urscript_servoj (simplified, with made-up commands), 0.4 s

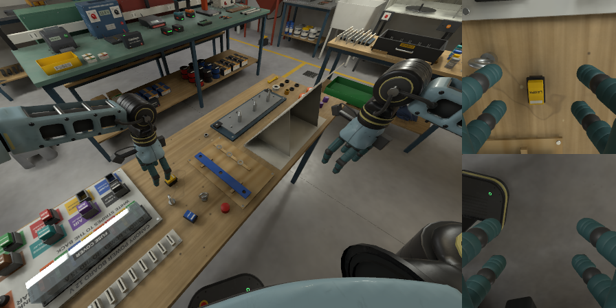R joints 75 102 -67 128 -83 95 -77, 331 -399 1067, 0 0 -100, 24 -97 0, 62, tips 19 -39 131, 19 39 131, -19 39 131, -19 -39 131. L joints 105 23 -118 86 -74 78 84, 496 123 980, -8 13 -99, 88 47 -1, 62, tips 19 39 131, 19 -39 131, -19 -39 131, -19 39 131. Torso joints 753. Base. Head -16 50. Camera 128 -24 1449, 61 -17 -77, -28 -96 0
right: servoj([1.3176, 1.7727, -1.1742, 2.2316, -1.4448, 1.6519, -1.3387])
right: rq_move(113)
right: set_thumb([0.019, -0.039, 0.131])
right: set_index([0.019, 0.039, 0.131])
right: set_middle([-0.019, 0.039, 0.131])
right: set_ring([-0.019, -0.039, 0.131])
left: servoj([1.8306, 0.4059, -2.0582, 1.4942, -1.2942, 1.3654, 1.4657])
left: rq_move(114)
left: set_thumb([0.019, 0.039, 0.131])
left: set_index([0.019, -0.039, 0.131])
left: set_middle([-0.019, -0.039, 0.131])
left: set_ring([-0.019, 0.039, 0.131])
set_torso([0.753])
set_base([0.000, 0.000, 0.0000])
set_head([-0.2789, 0.8766])

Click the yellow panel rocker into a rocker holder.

right: servoj([1.3177, 1.7737, -1.1746, 2.2314, -1.4432, 1.6511, -1.3397])
right: rq_move(112)
right: set_index([0.019, 0.040, 0.131])
right: set_ring([-0.019, -0.040, 0.130])
left: servoj([1.7404, 0.3459, -2.0792, 1.4099, -1.3273, 1.2981, 1.5075])
left: rq_move(112)
set_base([0.000, 0.000, -0.0001])
